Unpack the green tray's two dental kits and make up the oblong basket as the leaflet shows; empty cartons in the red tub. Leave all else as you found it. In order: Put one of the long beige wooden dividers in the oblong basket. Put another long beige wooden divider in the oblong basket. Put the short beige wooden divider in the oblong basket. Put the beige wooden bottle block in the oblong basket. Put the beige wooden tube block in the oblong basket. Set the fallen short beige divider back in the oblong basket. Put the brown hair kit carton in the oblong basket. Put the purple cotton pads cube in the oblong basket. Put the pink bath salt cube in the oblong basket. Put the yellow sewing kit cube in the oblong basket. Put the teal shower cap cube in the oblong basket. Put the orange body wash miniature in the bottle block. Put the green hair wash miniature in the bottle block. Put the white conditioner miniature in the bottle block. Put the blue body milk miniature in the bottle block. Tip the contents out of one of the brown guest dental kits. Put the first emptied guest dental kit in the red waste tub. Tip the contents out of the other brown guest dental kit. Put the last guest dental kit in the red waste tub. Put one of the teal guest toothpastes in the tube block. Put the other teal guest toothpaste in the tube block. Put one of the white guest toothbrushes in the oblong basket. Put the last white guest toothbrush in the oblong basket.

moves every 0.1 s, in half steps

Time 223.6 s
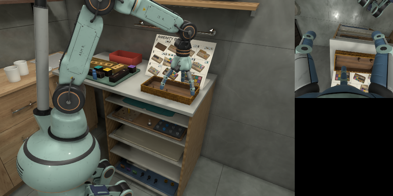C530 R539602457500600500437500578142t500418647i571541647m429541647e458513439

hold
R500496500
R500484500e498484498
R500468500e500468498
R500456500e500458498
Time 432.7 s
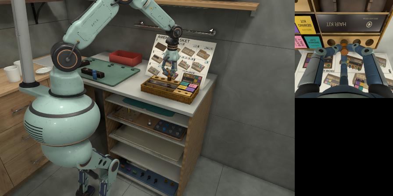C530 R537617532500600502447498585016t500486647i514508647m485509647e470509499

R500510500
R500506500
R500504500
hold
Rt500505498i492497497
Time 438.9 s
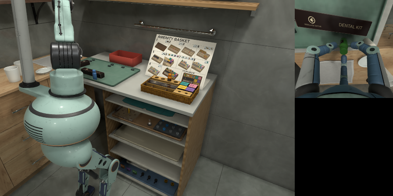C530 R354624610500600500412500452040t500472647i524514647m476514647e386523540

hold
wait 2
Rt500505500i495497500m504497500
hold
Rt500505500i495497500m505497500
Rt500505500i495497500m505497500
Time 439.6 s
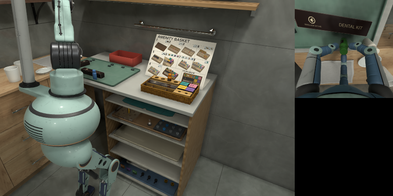C530 R354624610500600500412500452029t500477647i519511647m480511647e386523539

Rt500505500i495497500m505498500
Rt500505500i495497500m505497500
Rt500505500i495497500m505497500
Rt500505500i495497500m505497500
Rt500501500i497499499m502499499
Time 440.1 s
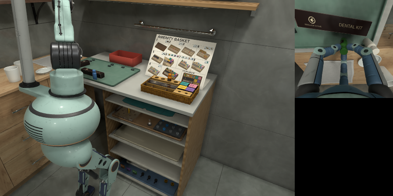C530 R354624610500600500412500452017t500483647i514508648m485508648e386523539

Rt500504497i493496496m506496496
Rt500505497i492495495m508496495
Ri493496496
Rm507497497
hold
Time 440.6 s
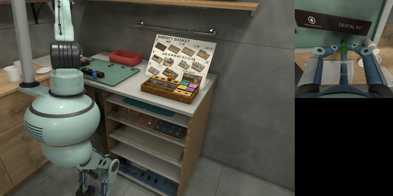C530 R354624610500600500412500452016t500483646i514508647m486508646e386523540

hold
R504480499500502500500
R515460494500506500500
R537444485500518500500
R560442475500530500500
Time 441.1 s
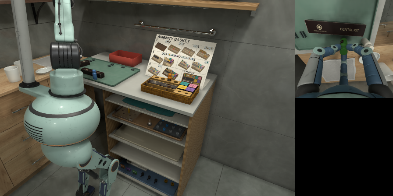C530 R359615608500600500408500461016t500483646i514508647m486508647e389518536

R586458462500542500500
R608484455500552500500
R614496454498556500500
R616498452498558500500
R612496452498558498500
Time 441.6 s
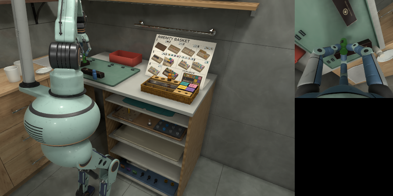C530 R389611596499600501401499511016t500483646i514508647m486508647e405502526

R612496452498558498500
R616496452498558498500
R616498452498556498500
R614498452500556500500
R614498452500558500500
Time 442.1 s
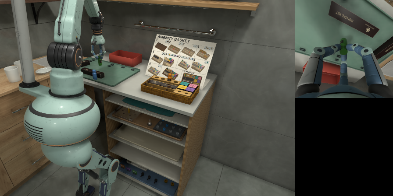C530 R421610583499600501421499561016t500483646i514508647m486508647e418494515

R614496454498558498500
R612496454498556498500
R614498454498556498500
R614496454498556498500
R614496454500558498500
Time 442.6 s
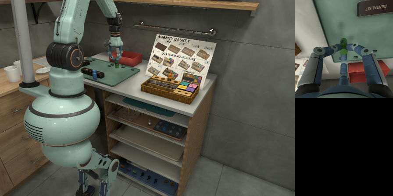C530 R452609570500600500464500593016t500483646i514508647m486508647e428491507

R614498454500558498500
R616498452498558498500
R614498452498556500500
R616498452500558498500
R614498454500556498500
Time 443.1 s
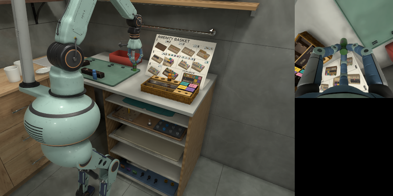C530 R484609556500600501519499598016t500483646i514508647m486508647e439492504

R616496452498558498500m506496497
R616498454498558498500
R607500457500554498500
R595504461500546498500
R571506470500534498500
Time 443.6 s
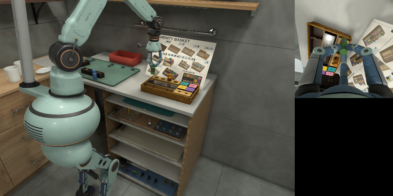C530 R512609545500600501563499578016t500483646i514508647m486508647e453498502

R545506480500522500500
R524502491498512500500
hold
R500500500500500498500
hold
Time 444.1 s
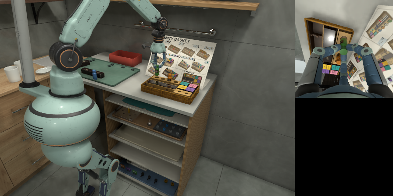C530 R517609543500600500569499572016t500483646i514508647m486508647e456500502

hold
hold
R500502502
R500508502
R500512500
R500510500
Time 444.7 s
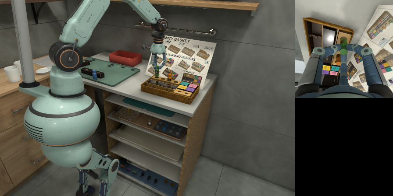C530 R517611543500600500569499572016t500483646i514508647m486508647e457500502

R500510500498500498500
R498510500
R498510500
R500510500
R500508500
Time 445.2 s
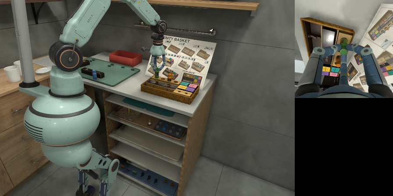C530 R517614543502600500569499572016t500483646i514508647m486508647e457501503

R500508500
R500508500
R500510502
R500508502
R500508500
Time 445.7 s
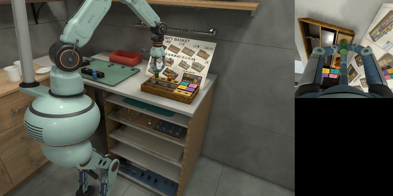C530 R517616543501600500569499572016t500483646i514508647m486508647e458502504

R500508500
R500508500
R500508500
R500508500
R500508500
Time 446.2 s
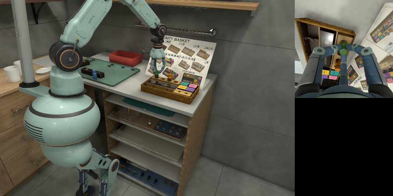C530 R517619543501600500569499572016t500483646i514508647m486508647e459503504

R500506500
hold
hold
Rt500506497i494495496
hold
hold
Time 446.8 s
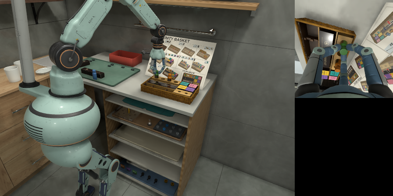C530 R517619543501600500569499572016t500483646i514507646m486508647e459503504

Rt500505498i494496497m506497497
Rt500502499i497498499m502499499
Rt500499500i501500500m499500500
Rt500497500i502501500m498501500
Rt500496500i504502500m496502500
Rt500495500i505504500m495503500
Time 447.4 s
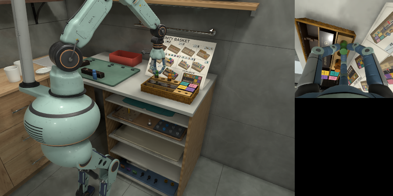C530 R517619543502600500569499572021t500480646i516508647m484509647e459503504

Rt500497500i504503500
hold
hold
hold
R500484500t500495500i504503500m496503500
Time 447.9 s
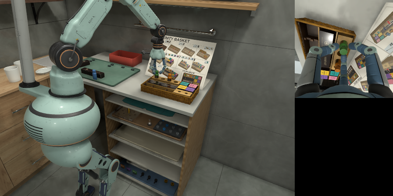C530 R517619543501600500569499573030t500477646i520511647m480511647e459503504

R496466501
R477452507500494500500
R452448513500486500500i502501500
R420464523500478502500
R394486531500472502500
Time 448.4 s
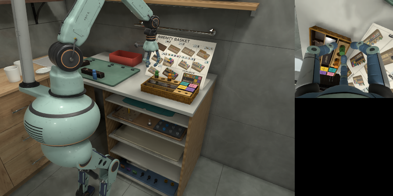C530 R503608547501600500559499581039t500473646i524514647m476514647e450496502

R384498533500468502500
R382498535500466502500
R384498533500468502500
R384500533500468502500
R384500533500468502500
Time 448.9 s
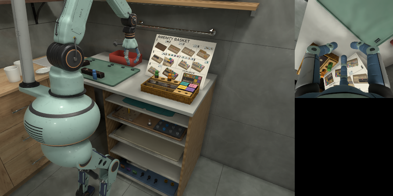C530 R471608556502600500531500595040t500473646i524514647m476514647e435490501

R382500535500466502500
R382498535500466502500
R382500533500468502500
R380500535500468502500
R380500535500466502500
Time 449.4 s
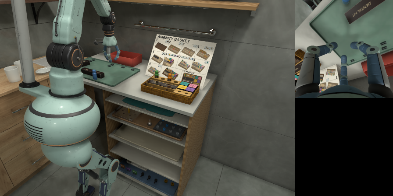C530 R438607565502600500501500600040t500473646i524514647m476514647e424487502

R384498533500468502500
R384498533501468504500
R384500535501468504500
R381500537500466502500
R379500537500466502500
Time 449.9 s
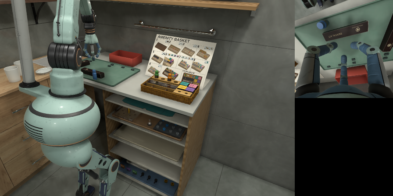C530 R406607575501600500469500595040t500473646i524514647m476514647e415489507

R380500535500468502500
R384500535500468502500
R382500535500466502500
R384500535500468502500
R384502533502468502500
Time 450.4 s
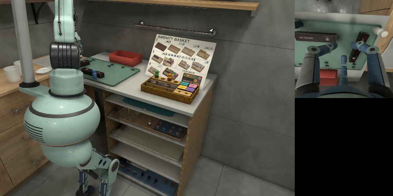C530 R373607584501600500442501581040t500473646i524514647m476514647e402495517

R388504532501470504500
R394506531500472502500
R405510528500474502500
R417514526502476502500
R434514521502480502500
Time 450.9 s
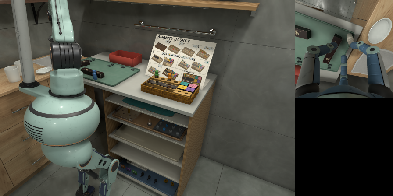C530 R347609592501600500423501564040t500473646i524514647m476514647e388505525

R454510513500486502500
R477504507
hold
hold
hold
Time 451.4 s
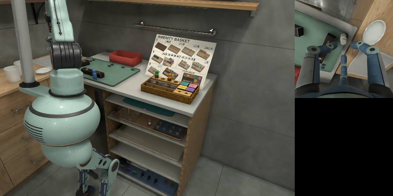C530 R343610593500600500421500561040t500473646i524514647m476514647e384509527

hold
R502518500
R502536500
R502548500
R502550500
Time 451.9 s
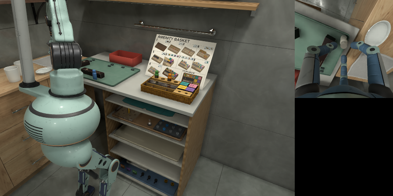C530 R343618593500600500421500561040t500473646i524514647m476514647e383511529

R500542500
R500528500
R500518498
hold
hold
hold
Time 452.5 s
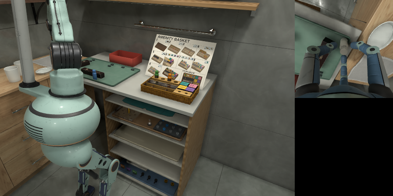C530 R343624593500600500421500561040t500473646i524514647m476514647e382514531

hold
Rt500504500i496497500m505497500
hold
Rt500504500i495497500m505497500
Rt500504501i495498500m505497500
Rt500504500i495498500m505497500
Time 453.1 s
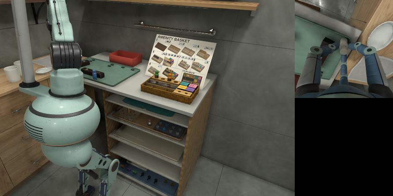C530 R343624593500600500421500561026t500478647i518511647m482510647e382514531

Rt500505500i495497500m505497500
Rt500506500i495497500m505497500
Ri495497500m505497500
Rt500501500i499499499m502499499
Rt500503498i495497497m506497497
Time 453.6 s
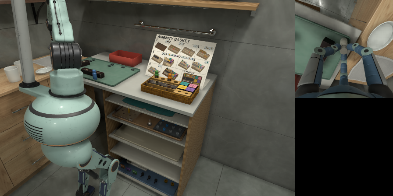C530 R343623593500600500421500561018t500482647i515509647m486508648e382514531

Rt500505497i492495495m508495495
Ri492496496
hold
hold
R504480501500502500500m507497497
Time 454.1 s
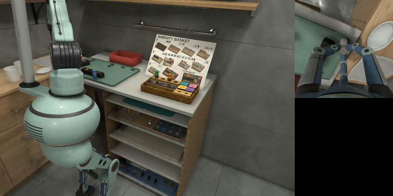C530 R343623593500600500421500561016t500483646i514508646m487507647e382514531

R512460498500508500500
R536444489500524500500
R559440480500544500500
R587458474500562498500
R608478467500576498500
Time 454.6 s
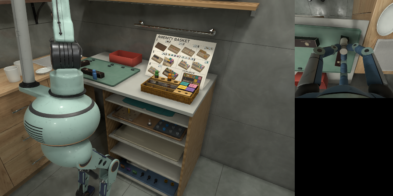C530 R359611588500600501450499587016t500483646i514508646m487508647e392503524

R616488465500582500500
R616490465500584500500
R620490465498586498500
R618488465498584498500
R618488465500584500500
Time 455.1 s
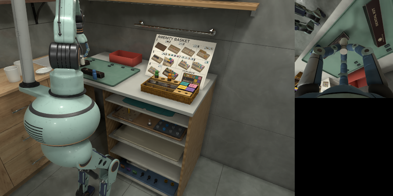C530 R391608578500600501528499596016t500483646i514508646m487508647e408492513

R616490465500584500500
R616490465498584498500
R618490465498584498500
R618490465500584498500
R616490465500584498500
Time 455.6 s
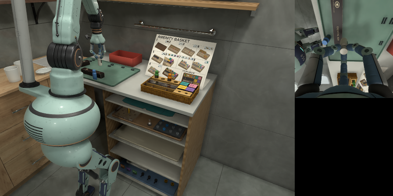C530 R424605569500600501589500546016t500483646i514508646m487508647e419487502

R616490465498584498500
R616490467498582500500
R618488467500584498500
R616490467500582498500
R618490465498582498500
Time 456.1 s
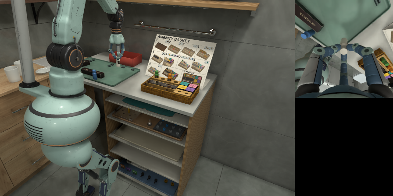C530 R456602559500600501595501468016t500483646i514508646m487508647e426486497

R618490467498582498500
R618490467500584498500
R618490467500584498500
R620490465500584500500
R616492467500582500500
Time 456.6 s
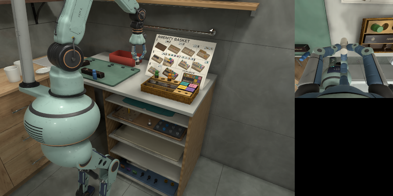C530 R488599549500600502543502410016t500483646i514508646m487508647e437488496

R618490467498584498500
R618490465498582498500
R618494465500582498500
R612502468500578500500
R588528477500562500500
